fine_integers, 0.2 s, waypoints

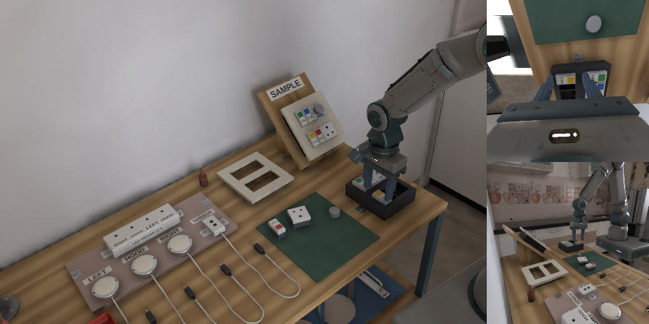R 432 13 78, 1 0 -100, 100 10 1, 57. Base. Camera -208 698 886, 71 -35 -61, -51 -86 -9
43173,1294,7761,21064,23264,124,5668,0,0,0

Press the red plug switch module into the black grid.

44738,6016,8653,20974,23358,-29,5668,-4,0,-4
